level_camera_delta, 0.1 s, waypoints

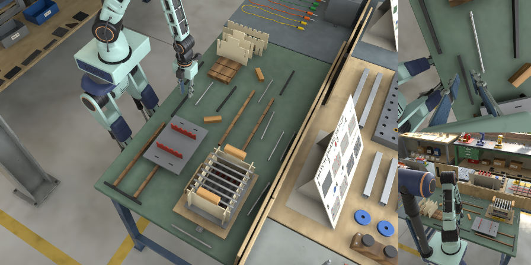R -62 1177 1063, 0 100 0, 87 0 -50, 32. Base. Camera 1231, 0 82 58, 100 0 0

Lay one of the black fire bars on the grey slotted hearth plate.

R490500486501499500500 B500499500
